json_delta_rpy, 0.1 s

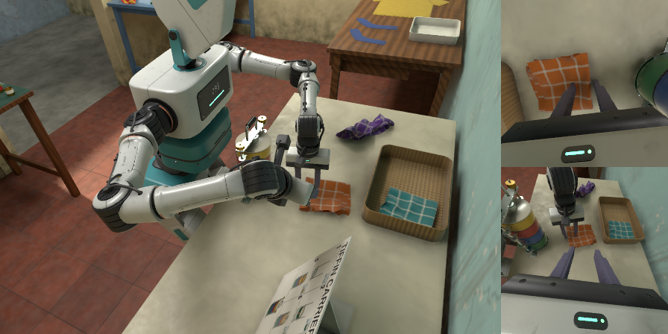R 506 -237 228, 14 69 -71, 98 -20 0, 49. L 470 -41 21, 4 1 -100, -99 -16 -4, 45. Base. Camera 661 -837 855, -33 67 -66, 92 39 -6

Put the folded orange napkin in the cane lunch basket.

{"left": {"position": {"x": 0.1, "y": 0.0, "z": -2.5}}}
